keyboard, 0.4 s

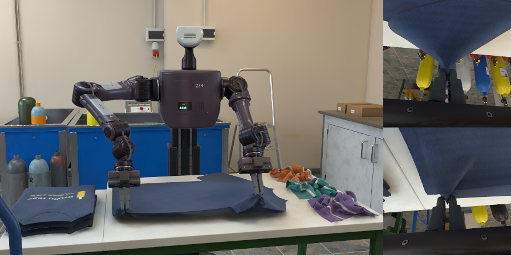R -227 487 1331, 10 83 -54, 98 0 18, 5. L 234 438 1342, 9 83 -54, 98 0 18, 4. Base. Camera 1349, 0 16 99, 100 0 0

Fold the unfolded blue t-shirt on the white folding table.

R> a4 r14 w19 k2 l1 L> a7 r28 w38 k1 l1
